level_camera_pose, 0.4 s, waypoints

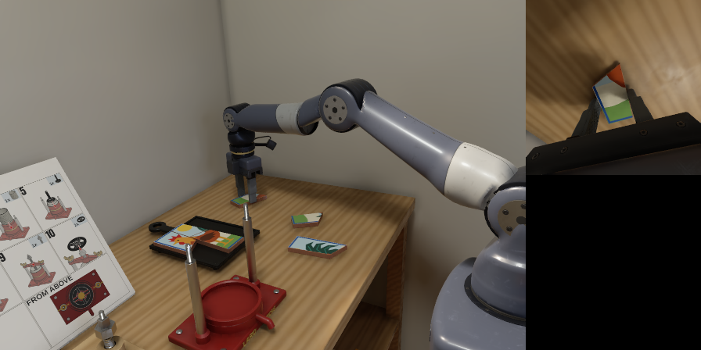R -81 455 1052, 0 100 0, 59 0 -81, 46. Base. Camera 476, -3 35 94, 100 8 0
R480614513500600500559500419046 B500500500

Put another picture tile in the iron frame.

R480610512500600501563500422036 B501500500
